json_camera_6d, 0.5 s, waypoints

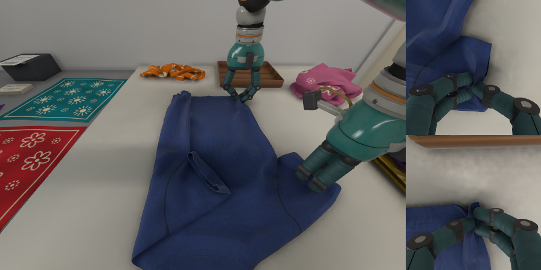R 111 -116 443, 4 70 71, 100 -4 -2, 0, tips 0 -7 141, 12 8 143, -12 8 143. L 196 73 255, -3 71 71, 87 -33 37, 0, tips 0 6 140, 12 -8 143, -12 -8 143. Base. Head 0 45. Camera 1046, 0 -71 -71
{"right": {"position": [0.111, -0.116, 0.443], "rotation": [-0.012, -0.710, 0.704, 0.999, -0.037, -0.021], "gripper": 0.000, "thumb": [0.000, -0.007, 0.141], "index": [0.012, 0.008, 0.143], "middle": [-0.012, 0.008, 0.143]}, "left": {"position": [0.196, 0.073, 0.255], "rotation": [-0.495, -0.623, 0.606, 0.868, -0.331, 0.369], "gripper": 0.000, "thumb": [0.000, 0.006, 0.140], "index": [0.012, -0.008, 0.143], "middle": [-0.012, -0.008, 0.143]}, "base": [0.000, 0.000, 0.000], "head": [0.001, 0.787]}

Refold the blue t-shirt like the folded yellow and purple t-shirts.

{"right": {"position": [0.109, -0.116, 0.442], "rotation": [-0.012, -0.710, 0.704, 0.999, -0.038, -0.022], "gripper": 0.001, "thumb": [0.000, 0.000, 0.139], "index": [0.012, 0.001, 0.142], "middle": [-0.012, 0.001, 0.142]}, "left": {"position": [0.193, 0.074, 0.254], "rotation": [-0.495, -0.623, 0.605, 0.868, -0.331, 0.369], "gripper": 0.000, "thumb": [0.000, 0.000, 0.139], "index": [0.012, -0.002, 0.142], "middle": [-0.012, -0.002, 0.142]}, "base": [0.000, 0.000, 0.000], "head": [0.001, 0.786]}
